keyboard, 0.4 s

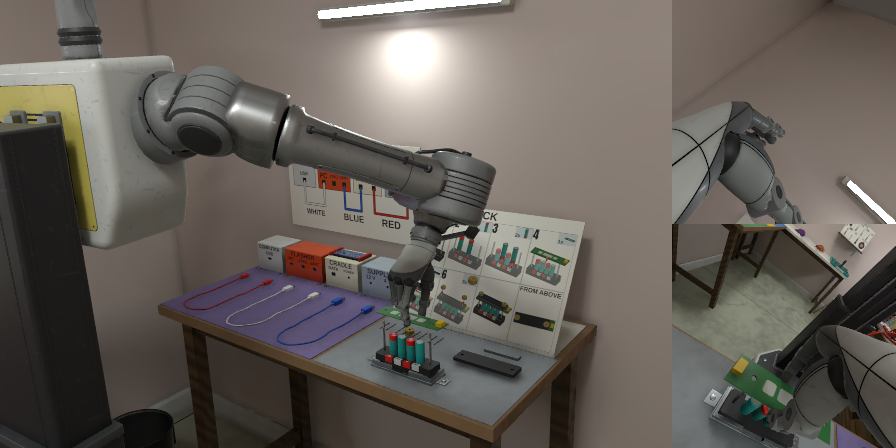R 130 532 1188, 0 100 -1, -68 -1 -73, 21, tips 14 25 134, 16 77 136, 7 47 74, -11 44 65. L -431 54 1621, 92 -17 36, 39 36 -84, 104, tips 9 10 133, 25 -112 135, 7 -113 135, -11 -113 131. Base. Camera 662, -2 27 96, 100 6 0

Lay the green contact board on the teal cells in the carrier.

R> a2 f11 s1 q2 x15
